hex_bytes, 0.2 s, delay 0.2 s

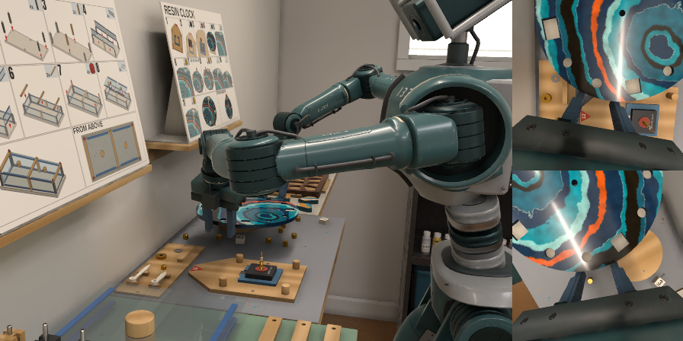R 46 398 1387, -20 96 -20, -88 -9 46, 46. L -71 397 1149, 2 96 28, 91 10 -40, 45. Base. Camera 482, 1 22 97, 100 -2 0

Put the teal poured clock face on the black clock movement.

9406B38507E27E58809666BA8C278E7D581187D976800800800
